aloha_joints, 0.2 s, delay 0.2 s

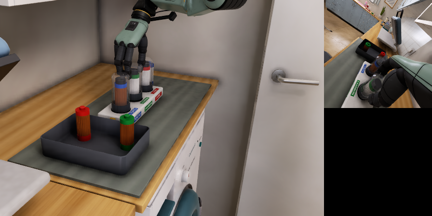R joints 13 52 37 35 -103 -110, 706 -33 148, 0 0 -100, -20 98 0, 62, tips 20 16 149, 31 97 150, 9 97 150, -14 48 80. Torso joints 825. Camera -35 692 474, 59 -70 -41, -75 -66 4
[0.221, 0.913, 0.638, 0.603, -1.799, -1.926, 0.54, 0.020, 0.016, 0.149, 0.031, 0.097, 0.150, 0.009, 0.097, 0.150, -0.014, 0.048, 0.080, 0.825]

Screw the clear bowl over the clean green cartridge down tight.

[0.220, 0.917, 0.631, 0.600, -1.800, -1.932, 0.47, 0.020, 0.020, 0.149, 0.031, 0.092, 0.150, 0.009, 0.092, 0.150, -0.014, 0.048, 0.080, 0.825]
